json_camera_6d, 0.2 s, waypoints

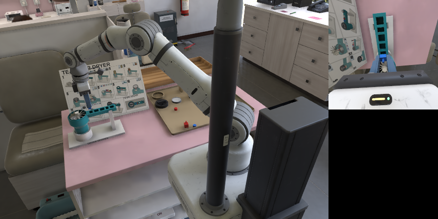R -350 -27 1131, 8 83 55, 36 49 -79, 19. Base. Camera 771, -6 -83 -56
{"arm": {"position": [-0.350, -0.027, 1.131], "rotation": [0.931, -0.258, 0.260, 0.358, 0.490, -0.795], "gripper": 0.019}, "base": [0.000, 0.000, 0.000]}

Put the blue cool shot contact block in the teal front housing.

{"arm": {"position": [-0.348, -0.020, 1.135], "rotation": [0.930, -0.257, 0.262, 0.359, 0.491, -0.794], "gripper": 0.000}, "base": [0.000, 0.000, 0.000]}
